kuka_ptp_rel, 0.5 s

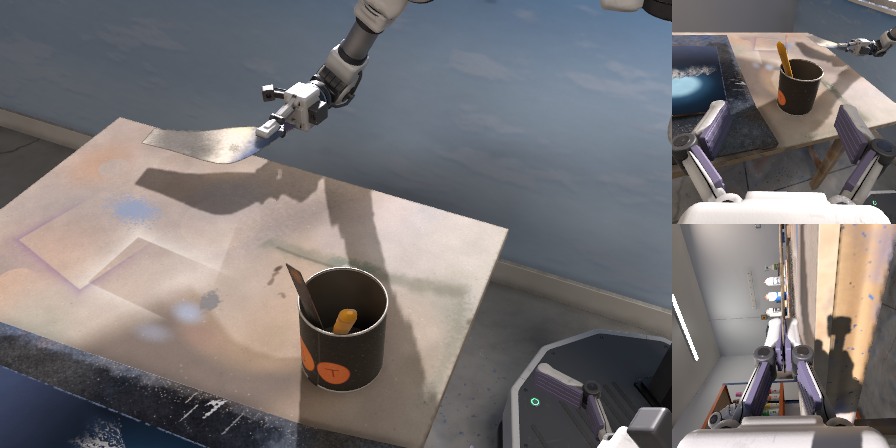R joints 86 46 60 98 -88 -61, 615 -526 33, 81 58 -1, -2 1 -100, 0. L joints 124 25 108 89 -68 16, 587 186 192, 43 -89 -14, -89 -44 6, 96. Torso joints 597. Camera 832 431 698, -25 -70 -67, -94 34 0

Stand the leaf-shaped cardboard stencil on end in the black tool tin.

R: PTP_REL {A1 18.54, A2 0.87, A3 12.33, A4 -15.83, A5 11.60, A6 14.60}
R: GRIP(0.0)
